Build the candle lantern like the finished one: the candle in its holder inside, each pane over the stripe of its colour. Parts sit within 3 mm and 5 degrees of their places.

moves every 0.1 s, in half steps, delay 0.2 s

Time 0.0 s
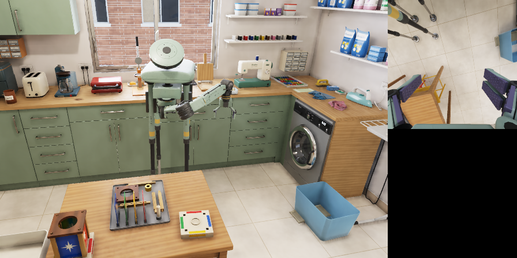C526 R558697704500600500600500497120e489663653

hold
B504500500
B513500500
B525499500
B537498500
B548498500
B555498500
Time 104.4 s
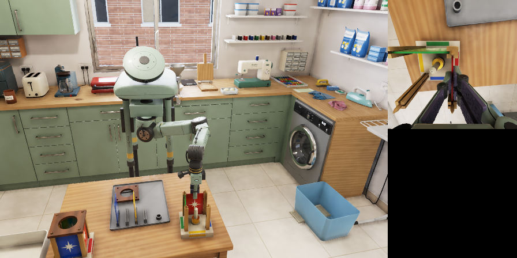C526 R505725525500600500490500599002e512672615

hold
hold
hold
hold
R500494500
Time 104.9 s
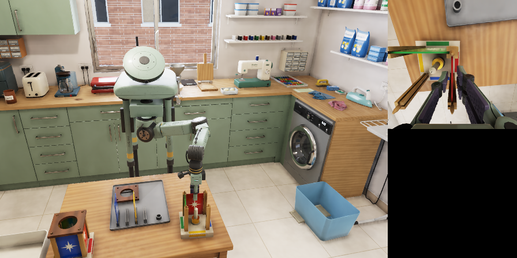C526 R505725525500600500490500599019e512672615

R500488500
R500474500
R500460500
R493450502500504500503e490472496
R483448501500510500500e489468498
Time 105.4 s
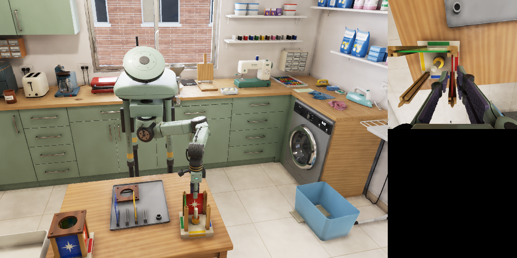C526 R505722525500600500489500599019e512671615

R465450500498518496500
R442458502497530494500
R424468504497540494500
R412476504495546493500e491484498
R404482505495550493500e490484493
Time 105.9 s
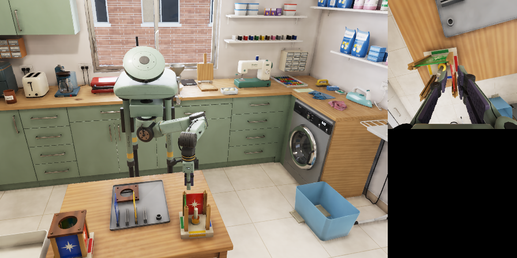C526 R495708525503600498508502600022e510664614

R401486505495552493500e489488488
R402492503495552493500e491494481
R400498504495552493500e489498476
R402502503495550493500e487498472
R402506503495550493500e486500468
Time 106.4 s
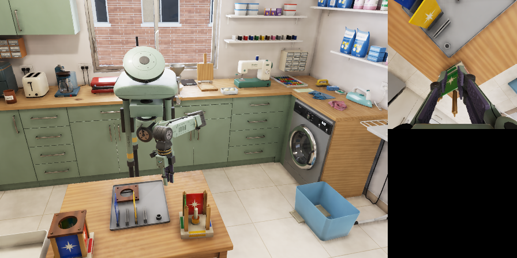C526 R471704526507599491550504587022e507660611

R402514503494550495500e486504465
R410524505494550495500e486510465
R412536504495550493500e485514463
R419548503495548493500e485522460
R433552499496540496500e488522465
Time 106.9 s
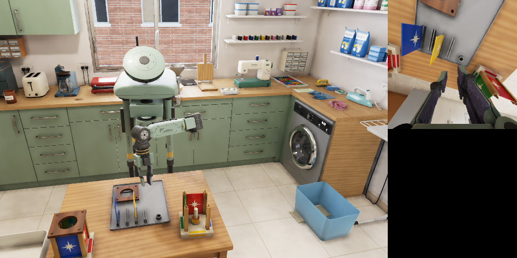C526 R442708528508598481587503549022e503661603

R450550498497530497500e491524471
R470538497499520499500e495520479
R487528496
R497516497500502500500
hold
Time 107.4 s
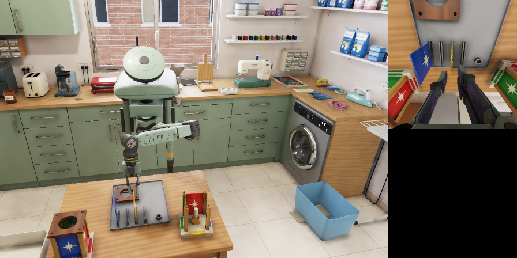C526 R429720528506597477598500522022e499666593

hold
hold
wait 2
R503508497
R504516496500502500500
R503522494
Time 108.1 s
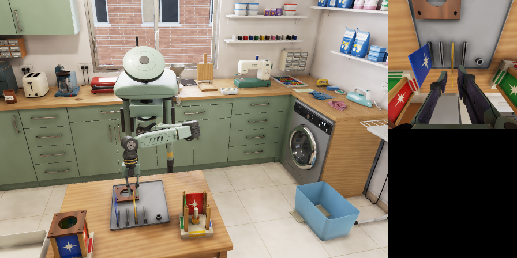C526 R428722527505597476598500521022e499667593

R503524494
R503528494
R501530493
R500524494
R501516496
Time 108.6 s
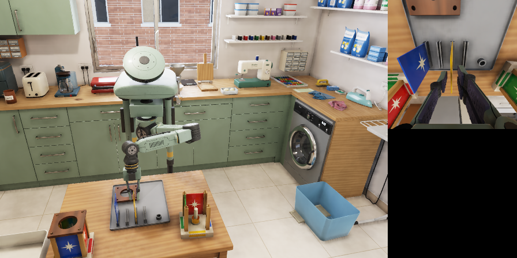C526 R429729526505597477598500520022e500671592

hold
hold
R500500500500500500478
hold
hold
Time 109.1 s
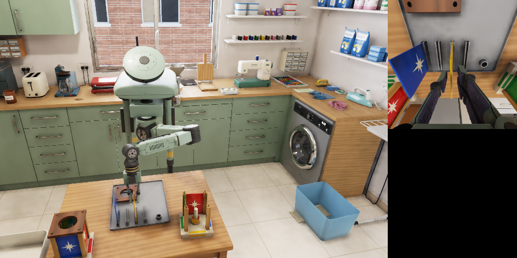C526 R429732525505597477598500520022e500673591

hold
hold
hold
hold
hold
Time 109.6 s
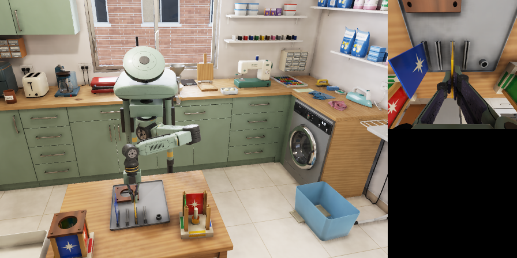C526 R429732525505597477598500520003e500673591

hold
hold
R500494500
R500486500499500501500e500490506
R500474500e499482507
R499464501
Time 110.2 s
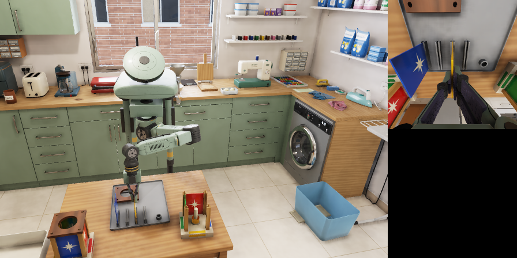C526 R429731525505597476598500520002e500672591

R500456500
R501452499
R507448495500496500500
R514446491500492500500
R529442483500484500500e492470509
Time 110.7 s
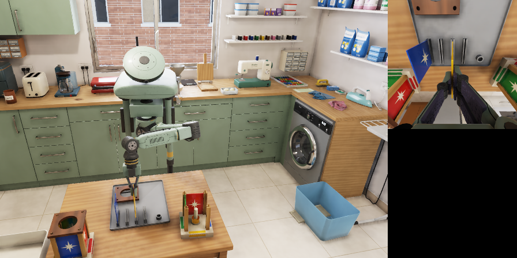C526 R429720525504597476598501521002e500668593

R544436475501474501500e491466510
R558438469501466501500e490472508
R569440463501460499500e494496495
R577448462501458499500e494500492
R583452462500456500500
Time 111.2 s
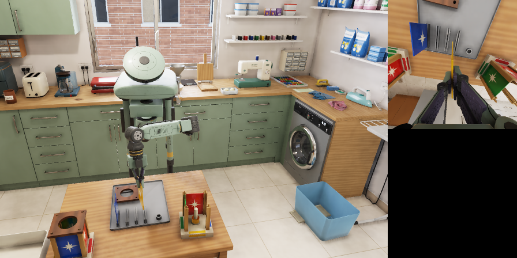C526 R441703518509597479591501542002e498661595

R583456465500454500500
R585458466501452499500
R589460467500452497500e483476495
R588464472500454497500e481476497
R594464474499452499500e480482490
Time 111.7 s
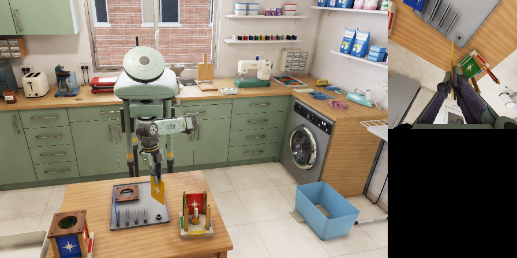C526 R464690508516598486564500577002e495658593

R592470476499452499500e479488484
R597474477498450496500e475490477
R595478481498450496500e472492472
R590490484498454496500
R584500487498456496500
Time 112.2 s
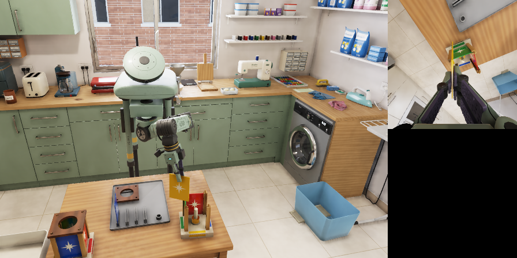C526 R489682502521598495523500597002e489654589

R565514491500466497500
R546520493500476497500
R525520496500486497500
R508514497
R503508500
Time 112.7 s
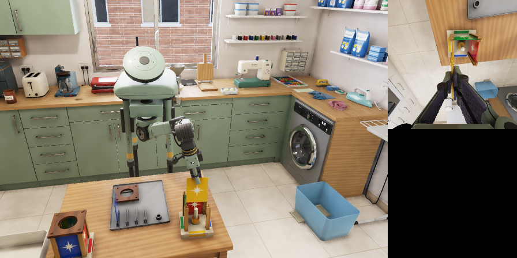C526 R508684499523597503490500600002e483656582

hold
hold
R499500499
hold
hold
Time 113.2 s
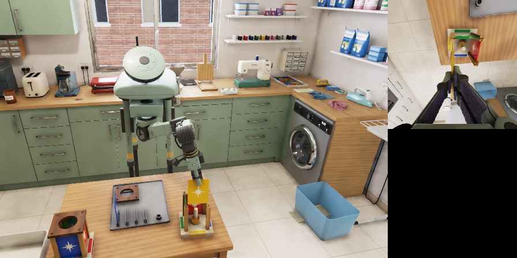C526 R508685499524597502489500599002e484657582

hold
R500502500
R499506499
R499508499
R500510500
R500510500
R500510500
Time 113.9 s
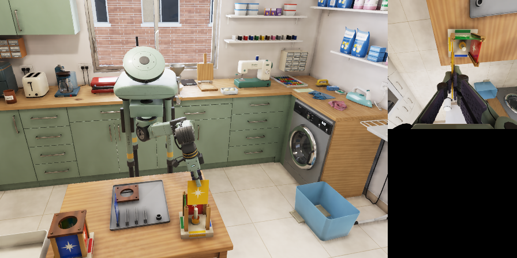C526 R508686499524597503489500599002e484658582

R500510500
R500510500
R500510500
R500512500
R500512500
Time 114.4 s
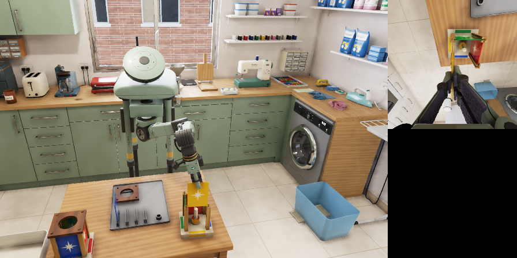C526 R508689499524597502489500599002e486659582

R500512500e503496503
R500510500e503498503
R499508501e504500501
R500506500
R500502500
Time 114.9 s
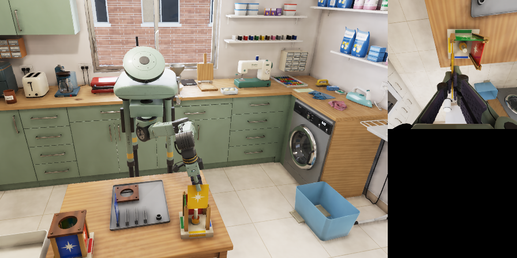C526 R508692499524597503489500599002e487660583

hold
hold
hold
R500510500
R500522500
R500536500
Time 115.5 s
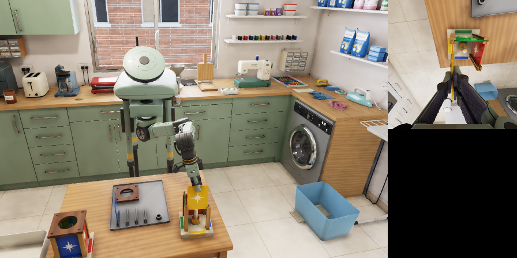C526 R508694499524597502489500599002e488660584

R500548500
R500558500
R500562500
R500560500
R500558500e514522505
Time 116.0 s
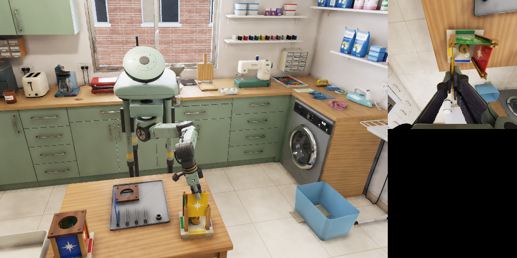C526 R508706499524597502489500599002e492665585

R500558500e513520506
R500556500e513522504
R500546500e510520501
R500534500
R500520500
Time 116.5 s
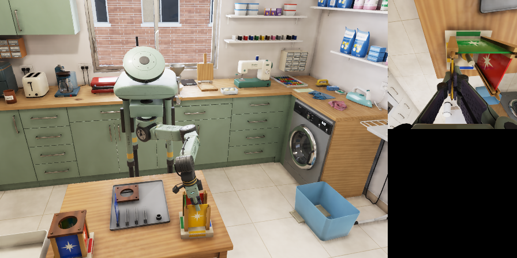C526 R508722499524597503489500599002e496672587

R500510500
hold
hold
R500500500
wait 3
R500500500500500500513
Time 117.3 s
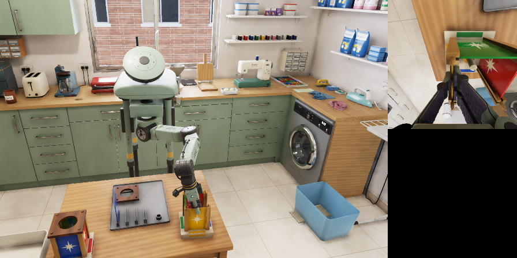C526 R508725499524597502489500599002e498674587

hold
hold
hold
hold
hold
R500498500
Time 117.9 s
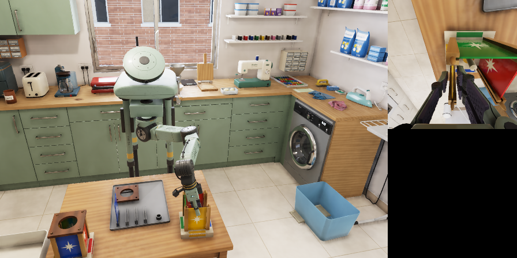C526 R508725499524597502489500599019e498674587

R500492500
R501480501
R501464501
R496454502500502500503
R483450504500506500500
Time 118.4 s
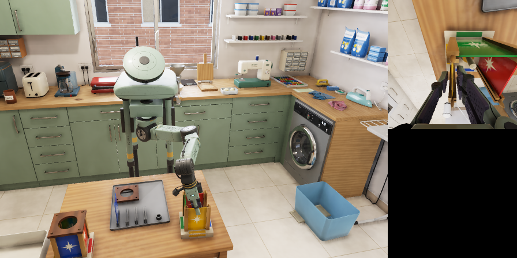C526 R508723499524597502489500599019e497674587

R469452507501512499500
R447460514501522499500e501470514
R426468516500530500500e505470521
R412474520501536501500e505478521
R405480522501540501500e505484518
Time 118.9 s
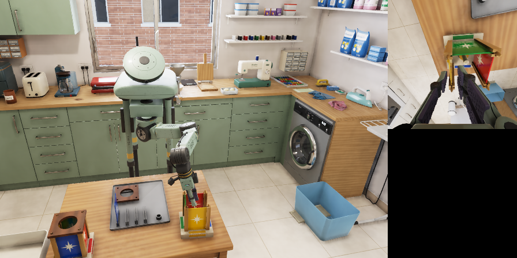C526 R501711501525597500499500600022e496667589

R402486525501540501500e504488514
R399488525501540501500e500492506
R401494523500540500500e499494501
R398498524501542501500e497498497
R401500523501540501500e493496493
